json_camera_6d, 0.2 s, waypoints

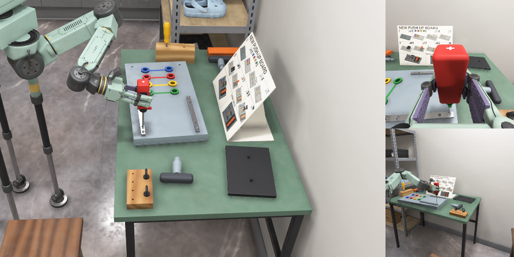R -170 -115 1646, 91 23 34, 12 64 -76, 41. Base. Camera 1197, 6 -76 -64
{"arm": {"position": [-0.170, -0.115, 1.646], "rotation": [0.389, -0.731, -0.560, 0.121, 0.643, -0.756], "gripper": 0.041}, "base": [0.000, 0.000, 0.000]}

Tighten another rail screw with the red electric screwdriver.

{"arm": {"position": [-0.171, -0.112, 1.649], "rotation": [0.390, -0.732, -0.559, 0.121, 0.643, -0.756], "gripper": 0.032}, "base": [0.001, 0.000, 0.000]}
